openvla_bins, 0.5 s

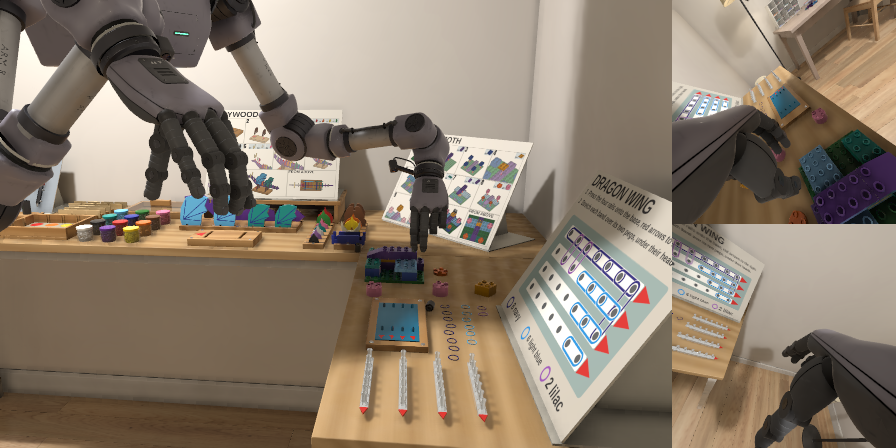R -143 -31 559, 1 97 24, 88 11 -46, 96, tips 15 -12 123, 26 105 124, 5 106 125, -16 106 122, -40 102 103. L 176 38 1174, 0 97 24, 16 -24 96, 41, tips 15 -19 124, 23 -75 126, 5 -75 125, -11 -40 66, -27 -37 59. Base. Camera 414, -1 -97 -25

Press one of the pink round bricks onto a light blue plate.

128 128 128 128 128 128 255 128 128 128 128 128 128 128 128 128 128 128 128 128 128 128 151 161 79 129 137 127 110 128 128 128 128 128 128 128 128 128 128 128 128 128 128 128 128 128 128
